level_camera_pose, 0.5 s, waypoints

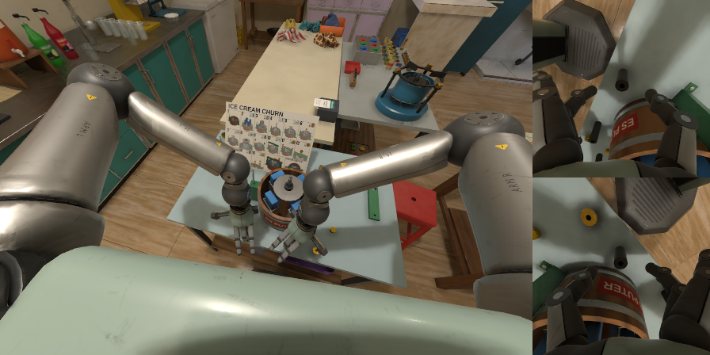R 112 650 178, -3 100 -2, -81 -4 -59, 71, tips 0 -45 145, 23 102 129, 0 44 147, -23 102 129. L -79 649 224, 0 100 -5, -11 5 99, 71, tips 0 45 144, 23 -98 133, 0 -44 146, -23 -103 129. Base. Camera 739, 0 83 56, 100 0 0
R528663295497600498419496441071t500500500i500500500m500500500r500500500 L480662306500600495489505599071t500500500i500500500m500500500r500500500 B500500500

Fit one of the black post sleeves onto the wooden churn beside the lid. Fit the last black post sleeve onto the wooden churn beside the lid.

R528671295497600498419496441033t500520500m500479500 L480671306500600495490505599033t500481500i500495495m500521500r500499500
